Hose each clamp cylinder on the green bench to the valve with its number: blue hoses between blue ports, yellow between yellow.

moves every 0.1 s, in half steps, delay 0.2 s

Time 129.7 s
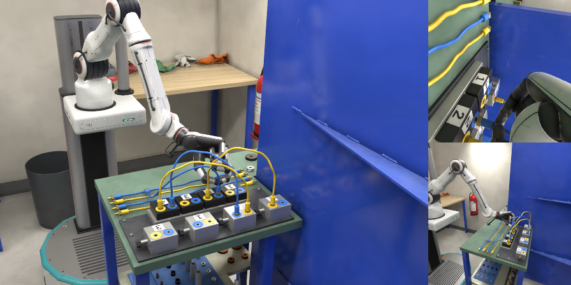C524 R508673553525547415596500528000t526556655i526574658m509564589r486561579l469560572e424550635

R496530503
R497526501
R495528502
hold
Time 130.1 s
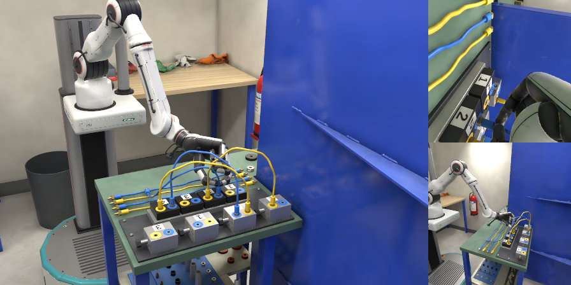C524 R508674553525547415596499528000t526556655i526574658m509564589r486561579l469560572e425551634

hold
R496516503
R496504503
R495498502
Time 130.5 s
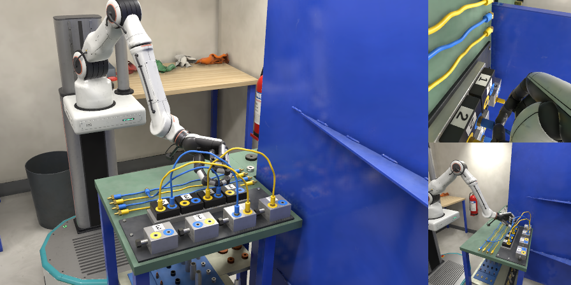C524 R508674553525547415596499528000t525556655i526574658m509564589r486561579l469560572e425552634

R495494502
R497492501
Rt502522487i505477484m500500499
Rt502521487i505478484
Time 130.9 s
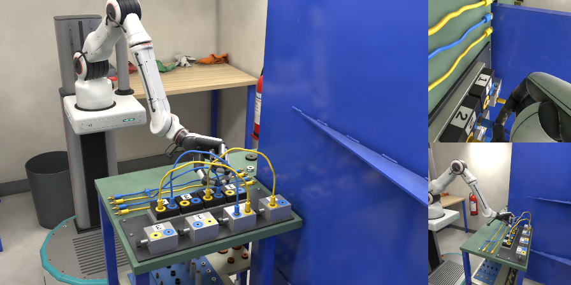C524 R508674553525548416596500528000t526556655i526574658m509564589r486561579l469560572e424551634

Rt502523486i505476482
Rt502524485m500500501
R497496501t501516490i504484487m500499503r500499502l501499502
R497498501t499500496i500502495m499498512r500498505l502497508
R497498501t498488500i498515498m499499510r500496511l501498508
Rt498486500i498516499m500499507r500498507l501497509
R496498507t499487502m500500503
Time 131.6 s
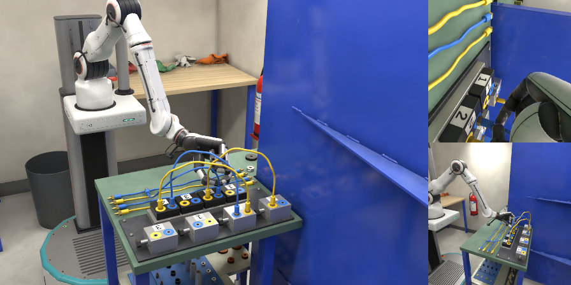C524 R508674553525547415596500528000t526556654i526575657m509562592r486560582l469558574e424551634

R494500510t500495500m500500503r500500503l500498504
R491500525t500499500i500500501m500500503l500500502
R487500543t500501500i500499500m500500503r500500503
R487504573m500500503r500500503
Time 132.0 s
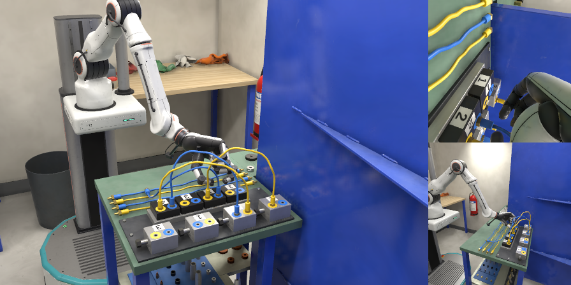C524 R508674553525547415596500528013t524542655i525591656m509562600r486558589l470555583e424550635

R488506590m500500503
R494502584
R498498568
R499494559
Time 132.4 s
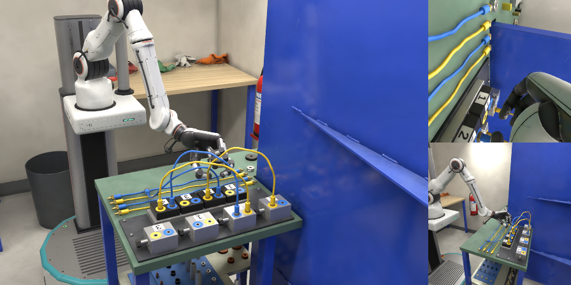C524 R506675568525547416596499528012t524543655i525591657m509561604r486557593l470555585e425547640

R493490553501500498500
R469470531507494492500
R446452506513488485500
R438448492521486480500
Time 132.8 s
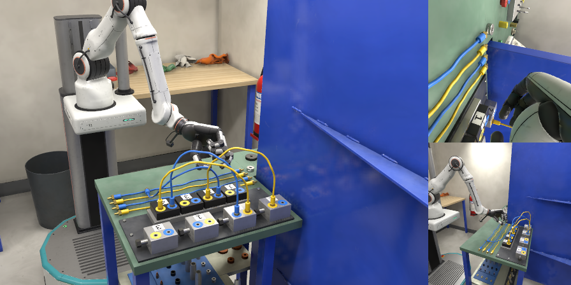C524 R506674580525547415596500528012t524543655i525591657m509561605r486557594l470555585e426543647

R444456489525486480500
R449460489527484481500
R449462489528484483500
R447466488529484489500
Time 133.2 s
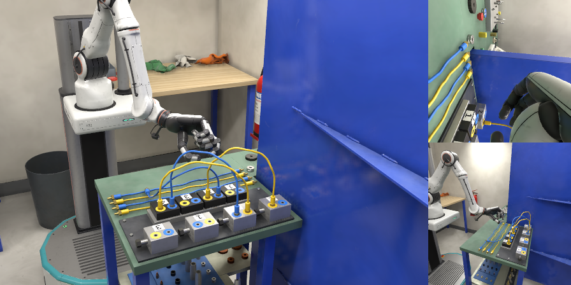C524 R496665582537552424592485535012t524543655i525591656m509561605r486557594l470555585e413536645

R448470487530484492500
R447472484530484496500
R446476481531486502500
R446484481531486506500
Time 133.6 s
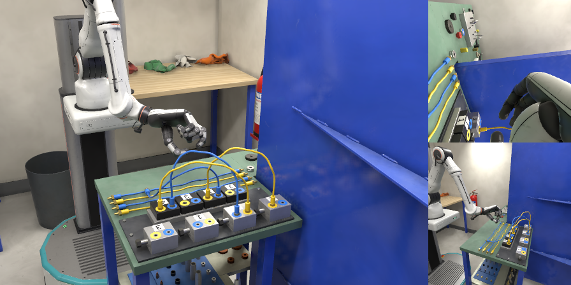C524 R486657581554562443584465541012t524543655i525591656m509561605r486557594l470555585e401533642

R446492478532488509500
R447500477532488513500
R449506476531490518500
R455514474531492522500
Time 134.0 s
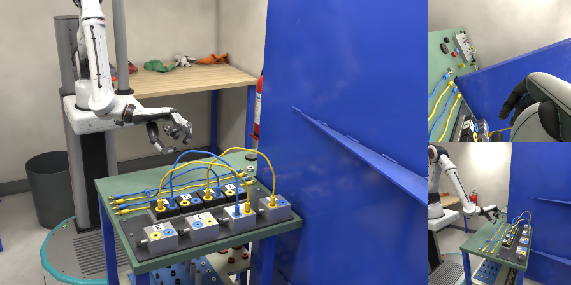C524 R476654579557572461581458541012t524543655i525591656m509561605r486557594l470555585e393533639

R459520475529494526500
R463524477526496526500
R466526479525496528500
R468526480523498529500
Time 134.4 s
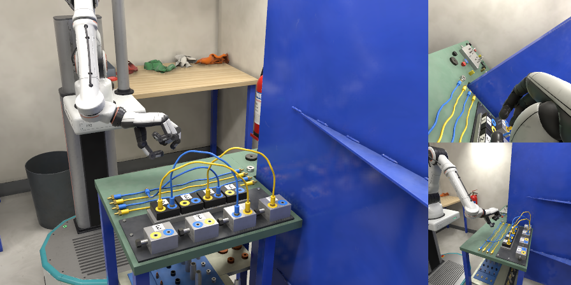C524 R465658575547587486584460537012t524543655i525591656m509561605r486557594l470555585e391537633

R472528480522500531500
R476532482519502531500
R478534483518504533500
R478536485516506532500
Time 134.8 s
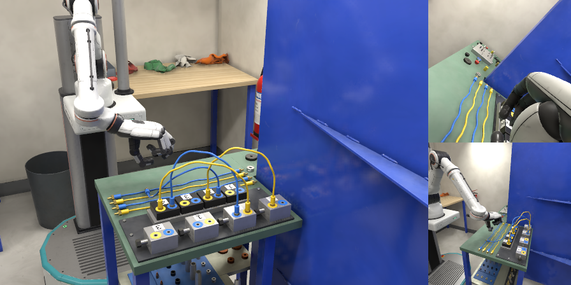C524 R458665571529596504590471532012t524543655i525591656m509561605r486557594l470555585e393542626

R480542486515506531500
R478554490510504526500
R479560493508504523500
R480554498
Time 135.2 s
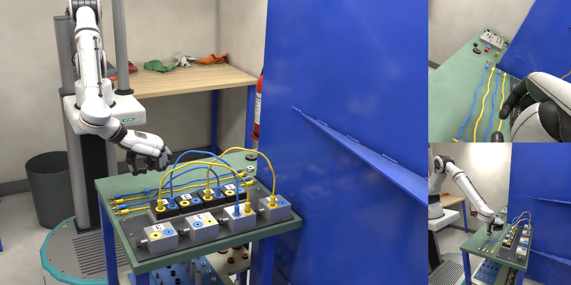C524 R453672569509598517595487527012t524543655i525591656m509561605r486557594l470555585e396549620

R487540499
R493520501
hold
R499498502
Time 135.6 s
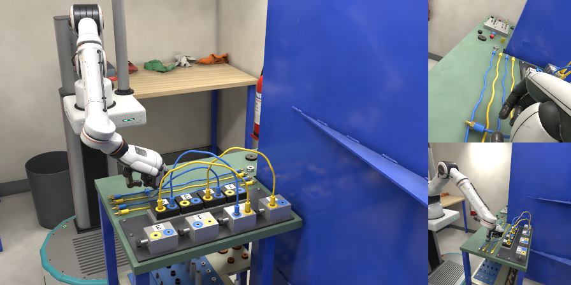C524 R448684567496597523597498524012t524543655i525591656m509561605r486557594l470555585e398556614

hold
R498502503t500502500i500497500
R501516510500498500500t500504500i500495500
R505530516t500504500i501495500
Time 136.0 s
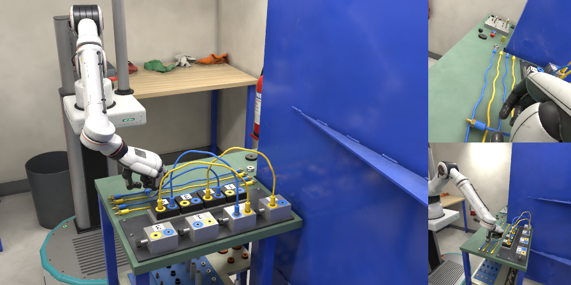C524 R447686567497598522597498525012t524543655i525591656m509561605r486557594l470555585e398556614

R507538516t500504500i501495500
R504534509i501495500
R502526505t500503500i500495500
R498516503t500503500i500495500
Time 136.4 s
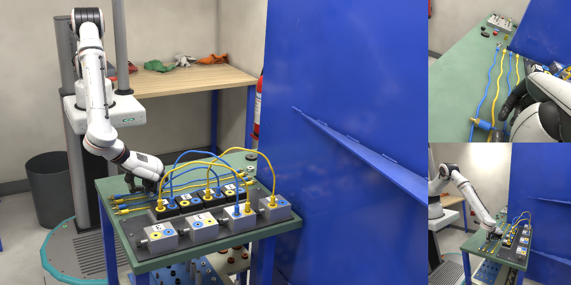C524 R448692570496598522597498525006t524547655i525585657m509561605r486557594l470555585e399558613

R499506502t500504500i500495500
Rt500504500i501495500
R499500502t500504500i501495500
Rt500504500i501494500
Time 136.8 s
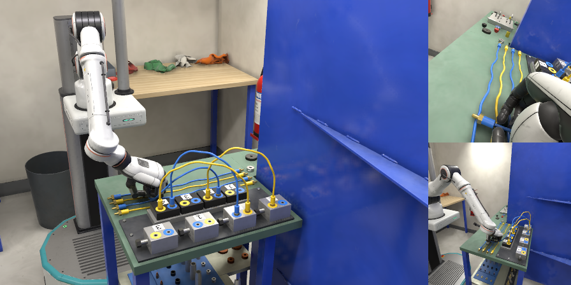C524 R449696570496598522597498525000t524550655i526580657m509561605r486557594l470555585e400561611

Rt500505500i500494499
Rt500506499i501494498
Rt501507496i501493496r500500499
Rt502516491i503484490m500500496r500500496l501501497
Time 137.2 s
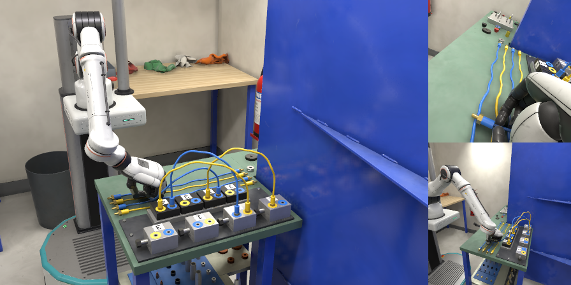C524 R449696570496598522597498525000t524553656i526576658m509561605r486557594l470555585e400561611

Rt504525485i505476483l501501496
Rt504526484i505475482m500500495r500500496
Rm500500495r500500496l501501496
Rt504522488i504479486r500500496
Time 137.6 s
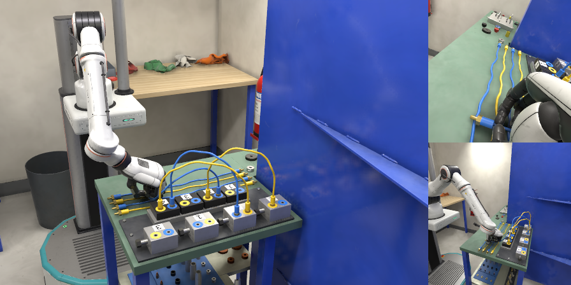C524 R449696570496598522597498525000t525555655i529573657m509561602r486557591l470556582e400561611

Rt503518490i503483489m500500496r500501496l501501497
R499496502t503513493i503487492m500500496r500501496l500501497
R503466499495496497500t502512494i502488493m500500496r499501496l500501497
R506426497489492491500m500500496r499501496l500501497
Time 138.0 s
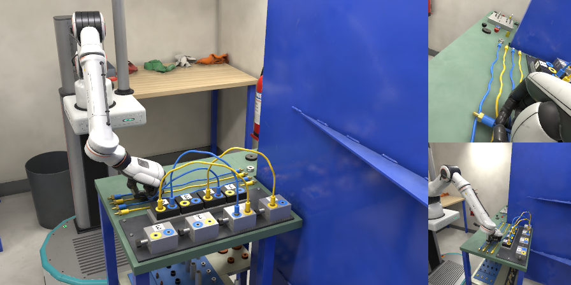C524 R449696570496598522597498525000t524556655i527573657m509562597r486558586l470557578e400561611

R524404502484490488500t503513493m500501496r499501496l500501497
R545410514486488488500t503514493i503486492l500501497
R563420522486488488500t503517491i503484490m500502498r500502498
R573426525487488486500t504519489i504482488
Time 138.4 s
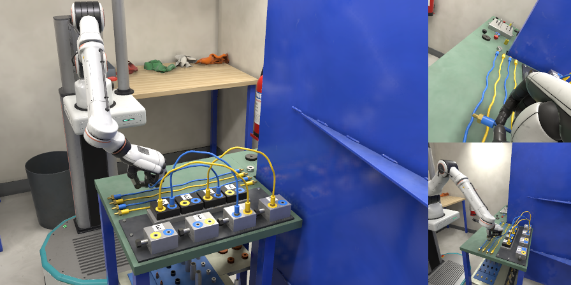C524 R451684569501599514595495530000t523555655i527573657m509562591r486559581l469559574e398552618

R577430527486488485500t503518490i503483489m500501499r500502499
R577434527486486485500t503519490i503482488
R578438528487488483500t504522488i504480486
R580440525487490483500t504524486i504477484
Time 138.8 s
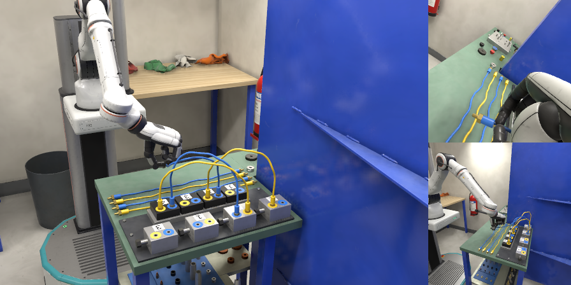C524 R467668574509600503591490539000t524555655i527573657m509564589r486560579l469560572e401543628

R580442522485490482500t505526485i505476483
R580442520483490481500
R582444517483490481500
R584444513482490483500
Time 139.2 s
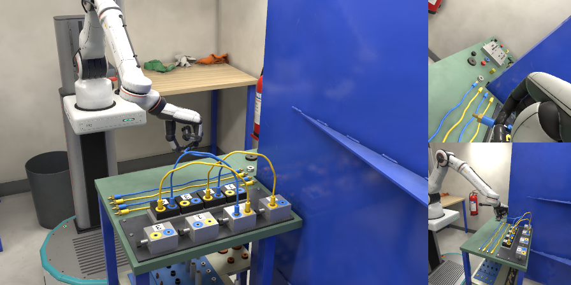C524 R485655578520598492586486549000t524556655i527573657m509564589r486561579l469560572e404538637

R586444507481492480500
R583446503481494480500
R582448493480496479500
R583450483480496479500
